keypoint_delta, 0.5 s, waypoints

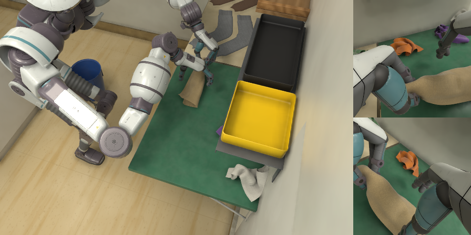R 73 1034 919, 6 100 0, 98 -6 -20, 111, tips 21 -8 153, 30 124 155, 5 124 155. L 125 1058 1034, -14 91 -38, -93 1 38, 0, tips 20 -33 152, 30 -53 151, 7 -52 150. Base. Camera 1918, -1 83 56, 100 1 0

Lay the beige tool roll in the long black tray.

R506531513493497509499502494t500500500i500500500m500500500 L500500500500498499500498499t503483495i498511494m500500500 B500500500
